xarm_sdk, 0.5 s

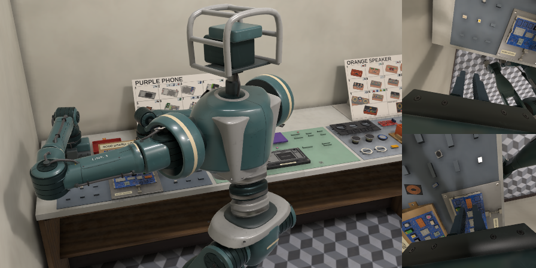R 386 47 61, 0 1 -100, -87 49 0, 17. L 398 332 156, -1 0 -100, -50 -87 0, 18. Base. Camera -716 888 953, 61 -63 -48, -71 -70 1
right.set_servo_cartesian([386.2, 47.0, 61.1, 179.9, 0.3, -119.6])
right.set_gripper_position(128)
left.set_servo_cartesian([398.4, 331.9, 156.3, 179.7, 0.5, -29.7])
left.set_gripper_position(141)
base.move(0.0, 0.0, 0.0)

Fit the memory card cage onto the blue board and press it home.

right.set_servo_cartesian([392.5, 17.7, 68.2, 179.9, 0.3, -123.0])
right.set_gripper_position(205)
left.set_servo_cartesian([398.3, 331.9, 156.2, 179.7, 0.5, -29.7])
base.move(0.2, 0.0, 0.0)
